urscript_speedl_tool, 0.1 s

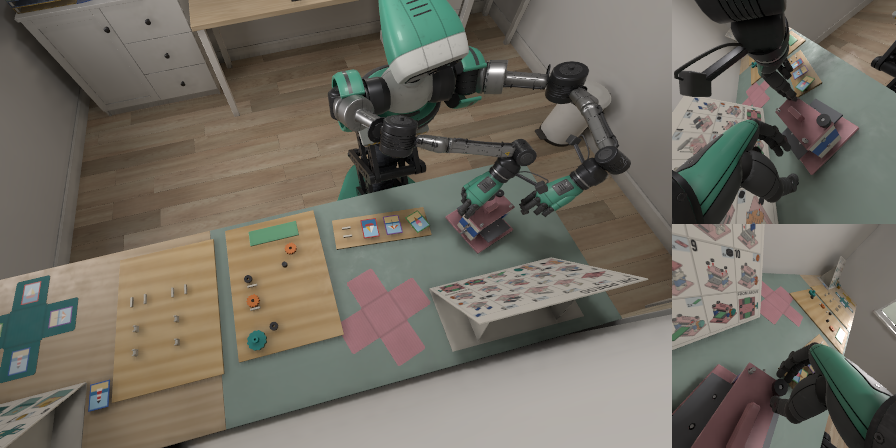R 391 897 470, 0 100 0, -84 0 -55, 27, tips 15 25 125, 23 67 125, 6 67 125, -10 41 57, -22 41 51. L 566 873 470, 1 100 0, 94 -1 34, 34, tips 16 -22 124, 24 -71 125, 6 -72 125, -10 -41 67, -21 -39 60. Base. Camera 1021, -3 90 43, 100 4 0

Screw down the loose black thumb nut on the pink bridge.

speedl(in_tool([0.000, 0.000, 0.000, 0.00, 0.00, -0.08]), a=5) # right
rq_move(180) # right
set_thumb([0.000, 0.000, 0.000]) # right
set_index([0.000, 0.000, 0.000]) # right
set_middle([0.010, 0.003, 0.010]) # right
set_ring([0.000, 0.000, 0.000]) # right
set_little([0.000, 0.000, 0.000]) # right
speedl(in_tool([0.000, 0.000, 0.000, 0.00, 0.00, 0.00]), a=5) # left
rq_move(164) # left
set_thumb([0.000, 0.000, 0.000]) # left
set_index([0.000, 0.000, 0.000]) # left
set_middle([0.000, 0.000, 0.000]) # left
set_ring([0.000, 0.000, 0.000]) # left
set_little([0.000, 0.000, 0.000]) # left
set_base([0.000, 0.000, 0.00])
